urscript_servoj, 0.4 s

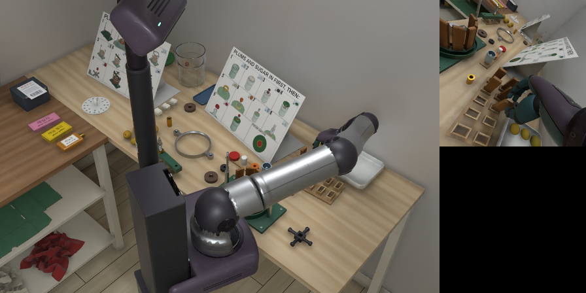R joints 2 80 48 48 -12 66 -96, 613 275 122, 0 0 -100, -42 91 0, 20, tips 15 29 124, 23 64 126, 6 64 125, -10 40 66, -22 39 59. Torso joints 747. Base. Camera -295 -740 1391, 32 66 -68, 90 -43 1
servoj([0.0292, 1.4029, 0.8463, 0.8335, -0.2164, 1.1589, -1.6744])
rq_move(203)
set_thumb([0.015, 0.029, 0.124])
set_index([0.023, 0.064, 0.126])
set_middle([0.006, 0.064, 0.125])
set_ring([-0.010, 0.040, 0.066])
set_little([-0.022, 0.039, 0.059])
set_torso([0.747])
set_base([0.000, 0.000, 0.0000])

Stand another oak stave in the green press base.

servoj([0.0261, 1.4197, 0.8399, 0.8307, -0.2179, 1.1414, -1.6735])
rq_move(204)
set_little([-0.021, 0.039, 0.059])
set_base([0.000, 0.000, -0.0002])
